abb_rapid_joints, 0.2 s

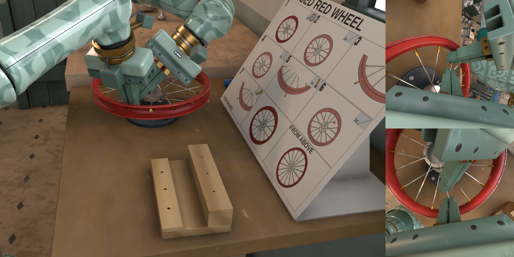R joints 92 -4 -69 70 -136 104 132, 540 130 75, 3 34 -94, 100 -8 1, 2. L joints 107 26 -104 53 -87 132 85, 543 168 81, -59 -42 -69, -72 -9 68, 0. Torso joints 223. Base. Camera 806 -490 406, -19 84 -50, 97 24 3
T_ROB_R: MoveAbsJ [92.5,-3.8,-69.5,70.1,-135.6,104.2,131.6], vmax, fine, tool0;
T_ROB_R: g_MoveTo 2.4;
T_ROB_L: MoveAbsJ [106.8,25.8,-104.4,52.6,-86.8,131.7,85.2], vmax, fine, tool0;
T_ROB_L: g_MoveTo 0.3;
Set_torso [222.7];
Set_base [0.0,0.0,0.0];

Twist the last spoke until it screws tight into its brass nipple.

T_ROB_R: MoveAbsJ [92.4,-3.7,-69.5,70.2,-135.6,104.2,131.6], vmax, fine, tool0;
T_ROB_R: g_MoveTo 0.0;
T_ROB_L: MoveAbsJ [107.1,28.3,-101.9,57.8,-86.7,125.9,89.0], vmax, fine, tool0;
Set_base [0.1,0.0,0.0];
